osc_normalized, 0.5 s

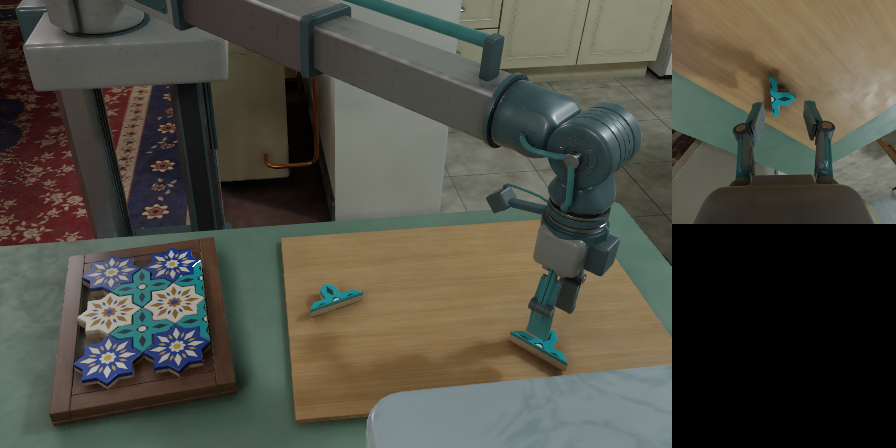R 795 599 67, 0 0 -100, -64 77 0, 51. Camera 1363 269 637, -80 10 -59, 13 99 0

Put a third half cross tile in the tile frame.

[0.004, 0.001, -0.134, -0.002, 0.001, -0.014, -0.06]
